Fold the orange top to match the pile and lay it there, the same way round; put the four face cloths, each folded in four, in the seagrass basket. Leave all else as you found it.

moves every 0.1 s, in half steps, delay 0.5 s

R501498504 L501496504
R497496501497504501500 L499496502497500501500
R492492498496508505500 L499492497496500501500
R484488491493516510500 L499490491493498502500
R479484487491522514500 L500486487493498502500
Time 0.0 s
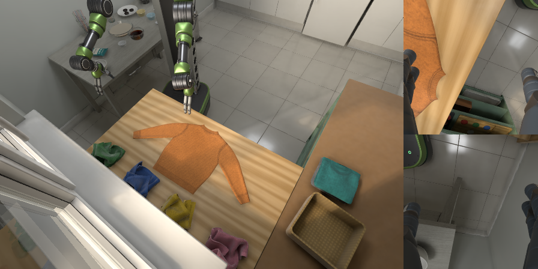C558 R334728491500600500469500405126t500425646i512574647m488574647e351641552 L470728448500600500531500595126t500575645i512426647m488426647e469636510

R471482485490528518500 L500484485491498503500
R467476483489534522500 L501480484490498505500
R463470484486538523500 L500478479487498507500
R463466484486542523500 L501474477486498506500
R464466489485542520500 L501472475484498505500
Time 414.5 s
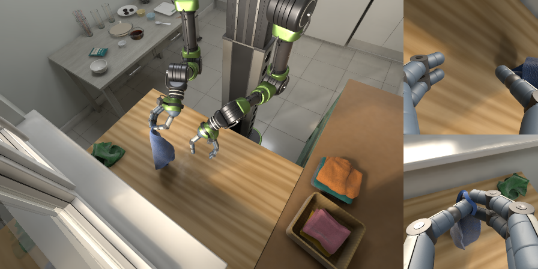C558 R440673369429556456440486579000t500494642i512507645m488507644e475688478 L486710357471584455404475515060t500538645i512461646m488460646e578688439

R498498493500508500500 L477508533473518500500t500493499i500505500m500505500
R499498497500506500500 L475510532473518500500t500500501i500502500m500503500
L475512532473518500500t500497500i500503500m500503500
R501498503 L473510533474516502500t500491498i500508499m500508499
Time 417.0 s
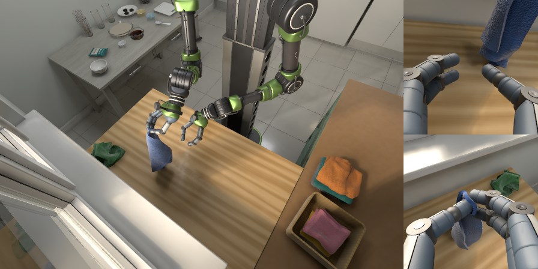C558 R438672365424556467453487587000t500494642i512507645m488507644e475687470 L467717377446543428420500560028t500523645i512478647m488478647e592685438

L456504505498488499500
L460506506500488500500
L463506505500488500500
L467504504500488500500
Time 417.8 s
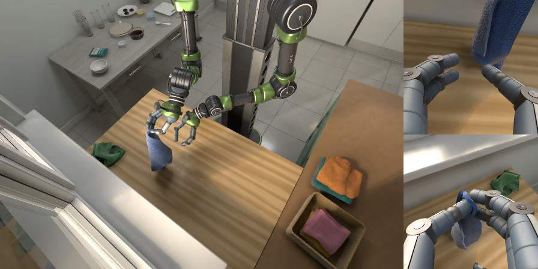C558 R438672365424556467453487587000t500494642i512507645m488507644e475687470 L458718378452543424415500553028t500523645i512478647m488478647e584687432

L484500497502486501500
L487500496502486501500
L487500496503486499500
L489500496503488499500
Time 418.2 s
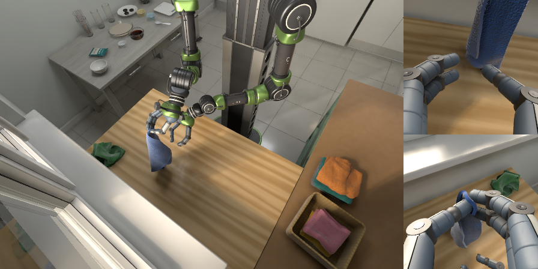C558 R438672365424556467453487587000t500494642i512507645m488507644e475687470 L453719378457543420412500547028t500523645i512478647m488478647e577688430

L491500495503488499500
L491500495503488499500
L493498496502488501500
L495498496500490500500
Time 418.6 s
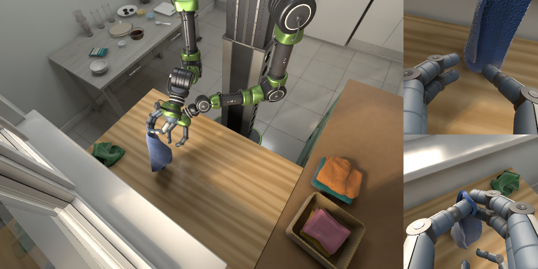C558 R438672365424556467453487587000t500494642i512507645m488507644e475687470 L451720377464543418409500540028t500523645i512478647m488478647e572689429

L497498497500492500500
L499500496
L499500496
L498500493500498500500
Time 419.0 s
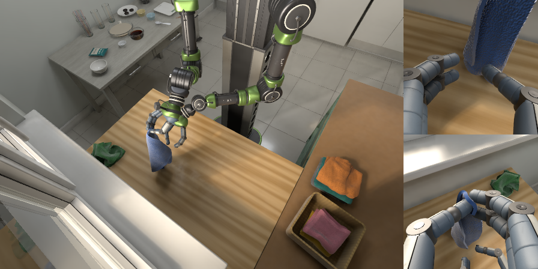C558 R438672365424556467453487587000t500494642i512507645m488507644e475687470 L449720376470545416406500534028t500523645i512478647m488478647e568689428

L498500493
L499500491
L499500489
L501500490500498500500
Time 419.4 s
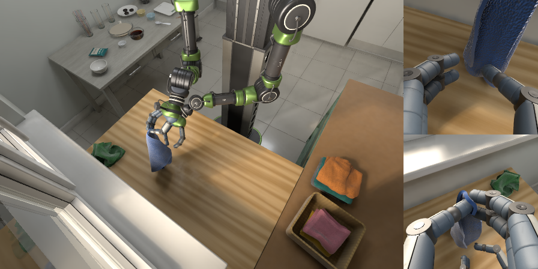C558 R438672365424556467453487587000t500494642i512507645m488507644e475687470 L448720375474545415404500529028t500523645i512478647m488478647e565689428

L501500490
L501500490
L501500490
L502500492
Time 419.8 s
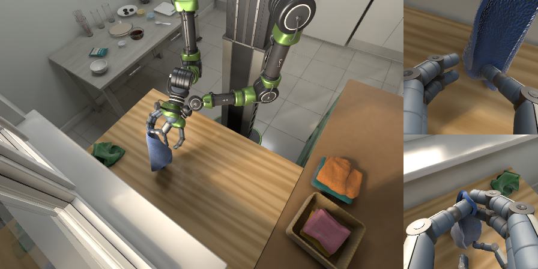C558 R438672365424556467453487587000t500494642i512507645m488507644e475687470 L448720373475545414404500528028t500523645i512478647m488478647e564689428

L502500492
L503500490
L503500490
L505498491
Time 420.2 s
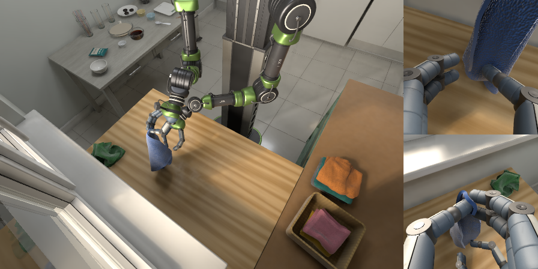C558 R438672365424556467453487587000t500494642i512507645m488507644e475687470 L448720371476545414404500527028t500523645i512478647m488478647e563689428

L507498492
L507498492
L507500492
L507500492
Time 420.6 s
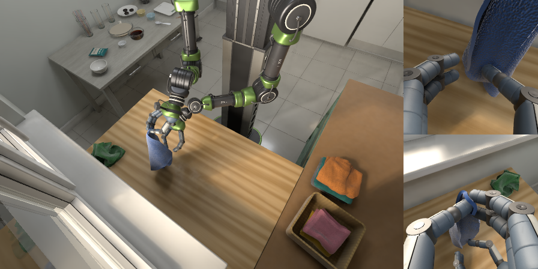C558 R438672365424556467453487587000t500494642i512507645m488507644e475687470 L448720370476546414404500527028t500523645i512478647m488478647e563689428

L509500492
L509498492
L509498492
L508498494
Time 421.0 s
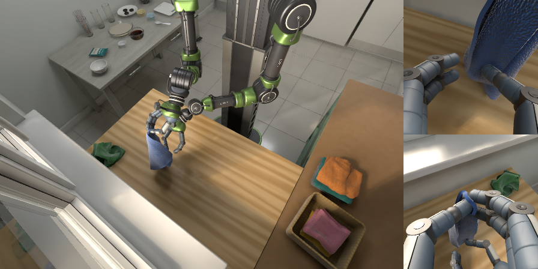C558 R438672365424556467453487587000t500494642i512507645m488507644e475687470 L448720368476546414404500527028t500523645i512478647m488478647e564689428

hold
L504500499
hold
hold
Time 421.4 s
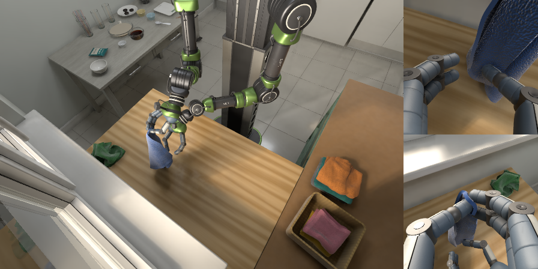C558 R438672365424556467453487587000t500494642i512507645m488507644e475687470 L450721366476546414404500527028t500523645i512478647m488478647e564689428

hold
L501498504
L500500506500502500500
L501502511500504500500
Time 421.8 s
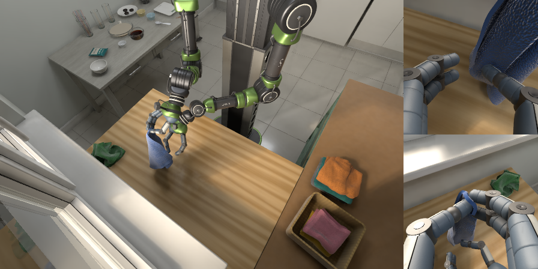C558 R438672365424556467453487587000t500494642i512507645m488507644e475687470 L450721365476546414404500527028t500523645i512478647m488478647e565689428

L500504515500506500500
L501504517500506500500
L500506519500508500500
L500508519500508500500
L498508520500508500500
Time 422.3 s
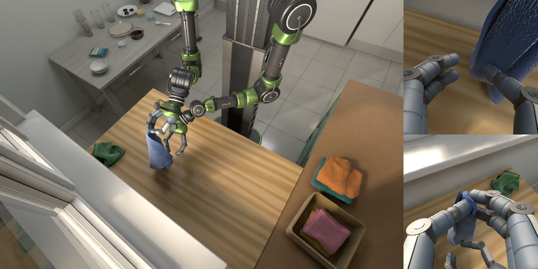C558 R438672365424556467453487587000t500494642i512507645m488507644e475687470 L450721366475546414404500528028t500523645i512478647m488478647e565689428

L498508520
L496508520
L496510520
L495510522
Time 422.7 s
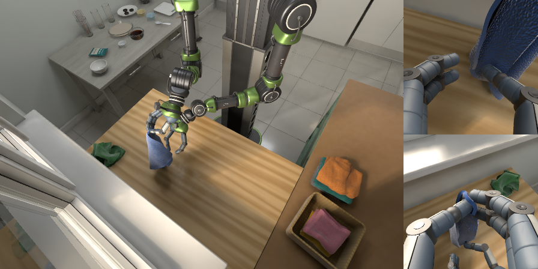C558 R438672365424556467453487587000t500494642i512507645m488507644e475687470 L450722368472546415405500531028t500523645i512478647m488478647e566689428

L495512523
L495510523
L495510522
L496510520
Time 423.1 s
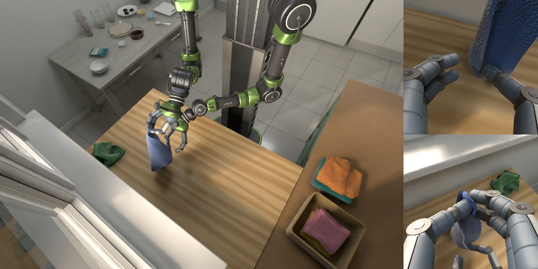C558 R438672365424556467453487587000t500494642i512507645m488507644e475687470 L450723371470546416406500534028t500523645i512478647m488478647e568689428

L497510516
L498508514
hold
hold
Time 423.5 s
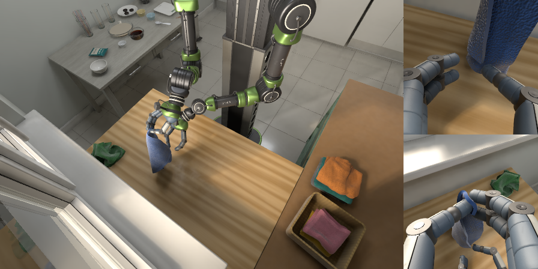C558 R438672365424556467453487587000t500494642i512507645m488507644e475687470 L449725375470546416406500534028t500523645i512478647m488478647e567689428

hold
hold
hold
hold
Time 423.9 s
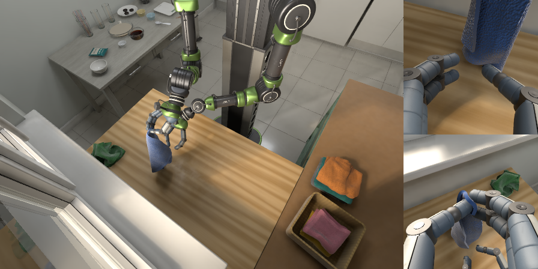C558 R438672365424556467453487587000t500494642i512507645m488507644e475687470 L448727377470546416406500534028t500523645i512478647m488478647e566689428

hold
hold
hold
hold
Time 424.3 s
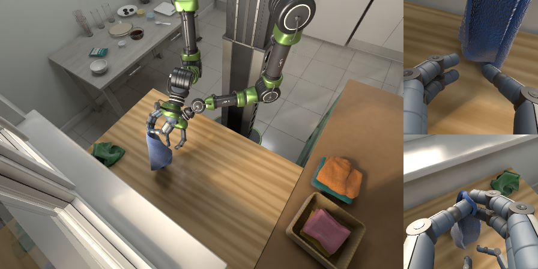C558 R438672365424556467453487587000t500494642i512507645m488507644e475687470 L448727377470546416406500534028t500523645i512478647m488478647e566689428

hold
hold
hold
hold
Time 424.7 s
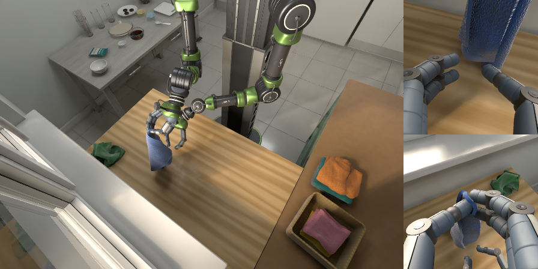C558 R438672365424556467453487587000t500494642i512507645m488507644e475687470 L448727377470546416406500534028t500523645i512478647m488478647e566689428

hold
hold
hold
hold
